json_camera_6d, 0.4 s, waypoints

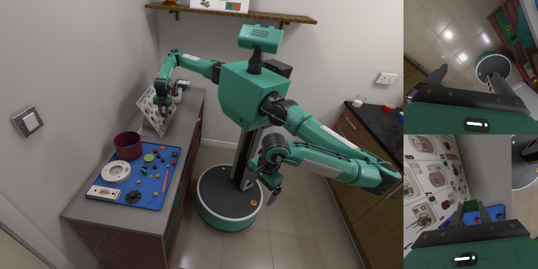R -252 -140 1276, -6 75 65, 97 19 -13, 35. L 205 201 704, -6 77 63, -53 -56 64, 110. Base. Camera 900, 7 -77 -63
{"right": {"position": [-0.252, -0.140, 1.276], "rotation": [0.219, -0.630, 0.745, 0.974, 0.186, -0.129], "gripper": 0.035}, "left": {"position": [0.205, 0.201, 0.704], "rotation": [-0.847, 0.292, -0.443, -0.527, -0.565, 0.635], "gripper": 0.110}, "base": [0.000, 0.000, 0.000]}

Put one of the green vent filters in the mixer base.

{"right": {"position": [-0.244, -0.229, 1.352], "rotation": [0.602, -0.495, 0.627, 0.794, 0.454, -0.403], "gripper": 0.000}, "left": {"position": [0.205, 0.201, 0.704], "rotation": [-0.847, 0.291, -0.444, -0.527, -0.564, 0.636], "gripper": 0.110}, "base": [0.000, 0.000, 0.000]}
